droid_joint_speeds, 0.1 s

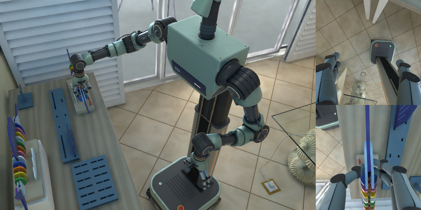R joints 3 50 81 49 -84 5, 431 -555 195, 4 -3 -100, 98 -20 5, 11, tips 0 -13 145, 12 15 146, -12 14 146. L joints -27 12 138 11 -110 99, 260 258 219, 0 0 -100, 0 -100 0, 126, tips 0 75 145, 12 -74 147, -12 -74 147. Torso joints 918. Base. Camera 833 681 1375, -43 -55 -72, -80 60 3

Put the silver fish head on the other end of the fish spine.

[0.05, -0.15, -0.20, -0.14, 0.10, -0.13, 1.00, 0.000, 0.000, 0.000, 0.000, 0.000, 0.000, 0.000, 0.000, 0.000, -0.01, 0.00, 0.01, 0.00, 0.00, 0.00, 0.00, 0.000, 0.000, 0.000, 0.000, 0.000, 0.000, 0.000, 0.000, 0.000, 0.000, 0.000, 0.000, 0.00]
